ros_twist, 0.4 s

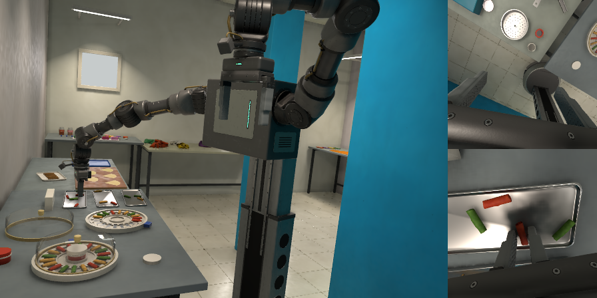R 413 -726 18, 0 1 -100, -20 -98 -1, 20. L 488 403 486, 0 0 -100, 0 -100 0, 110. Base. Camera 1010 930 509, -67 -74 -13, -75 66 9

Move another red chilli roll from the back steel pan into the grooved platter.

right_twist: {linear: {x: -0.001, y: 0.000, z: 0.001}, angular: {x: 0.00, y: 0.00, z: 0.00}}
right_gripper: {position: 0.010}
left_twist: {linear: {x: 0.000, y: 0.000, z: 0.000}, angular: {x: 0.00, y: 0.00, z: 0.00}}
left_gripper: {position: 0.110}
cmd_vel: {linear: {x: 0.000, y: 0.000}, angular: {z: 0.000}}
